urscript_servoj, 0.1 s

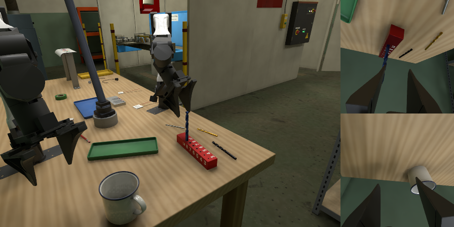R joints -3 -7 110 55 84 -15, 350 -310 945, 36 8 -93, -23 97 0, 75. L joints 43 -13 126 29 118 30, 338 124 931, 72 -2 -70, 6 100 2, 48. Camera 789 -381 1230, -65 64 -41, 71 70 -3
servoj([-0.0531, -0.1193, 1.9266, 0.9639, 1.4691, -0.2653]) # right
rq_move(0) # right
servoj([0.7511, -0.2229, 2.2045, 0.4995, 2.0618, 0.5155]) # left
rq_move(92) # left

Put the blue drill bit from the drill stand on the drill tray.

servoj([0.8295, -0.1949, 2.2164, 0.4382, 2.1178, 0.5975]) # left
